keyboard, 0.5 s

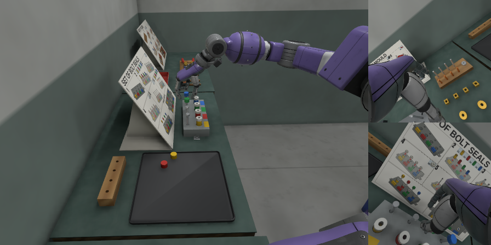R 5 393 810, -2 100 2, -100 -2 -3, 20, tips 15 22 124, 16 71 125, 6 43 71, -10 40 63. L 98 284 89, 0 100 0, 100 0 1, 96, tips 15 12 123, 21 -106 124, 4 -106 125, -13 -107 122. Base. Camera 516, -1 54 84, 100 1 0

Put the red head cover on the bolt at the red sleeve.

R> a3 f8 s113 q2 index -1 1 0 middle 0 0 1 ring 0 0 1
